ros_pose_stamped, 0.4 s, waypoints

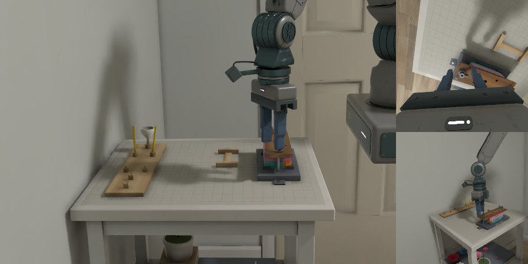R 389 290 907, 1 1 -100, 44 -90 0, 44. Base. Camera 439 1438 1242, 9 -96 -26, -100 -8 -4
pose: {position: {x: 0.3891, y: 0.2905, z: 0.9070}, orientation: {x: -0.974, y: -0.229, z: -0.007, w: 0.001}}
gripper: {position: 0.0440}
base: {forward: 0.0000, left: 0.0000, turn_left: 0.000}

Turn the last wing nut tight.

pose: {position: {x: 0.4076, y: 0.2584, z: 0.9065}, orientation: {x: -0.969, y: -0.245, z: -0.006, w: 0.001}}
base: {forward: 0.0001, left: 0.0000, turn_left: 0.000}
